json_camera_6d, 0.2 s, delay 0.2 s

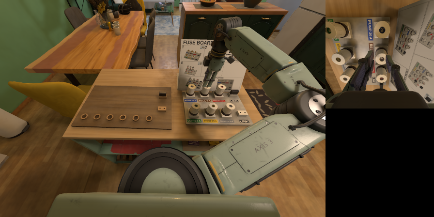R 242 -150 607, 1 59 80, 3 -80 59, 32. Base. Head 1 53. Camera 538, 0 -60 -80
{"arm": {"position": [0.242, -0.150, 0.607], "rotation": [-1.000, -0.016, 0.023, 0.026, -0.804, 0.593], "gripper": 0.032}, "base": [0.000, 0.000, 0.000], "head": [0.014, 0.932]}

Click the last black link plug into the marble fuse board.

{"arm": {"position": [0.116, -0.148, 0.607], "rotation": [-1.000, -0.024, 0.018, 0.030, -0.804, 0.594], "gripper": 0.032}, "base": [0.000, 0.000, 0.000], "head": [0.014, 0.931]}
